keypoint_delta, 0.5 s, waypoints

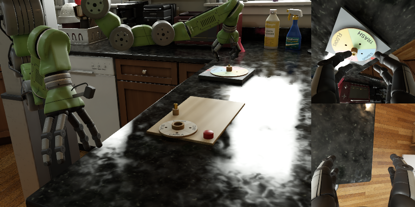R -207 366 695, 18 93 -33, -37 -24 -90, 126, tips 18 -74 147, 18 74 147, -18 74 147, -18 -74 147. L 306 365 1566, -3 90 44, -100 1 -9, 54, tips 18 35 146, 18 -35 146, -18 -35 146, -18 35 146. Base. Camera 483, -2 35 94, 100 5 0

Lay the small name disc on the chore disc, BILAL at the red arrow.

R500500499499500501499501501i500500500m500500500 L398496321539507514538510443t500500500i500500500m500501500r500500500 B500500500
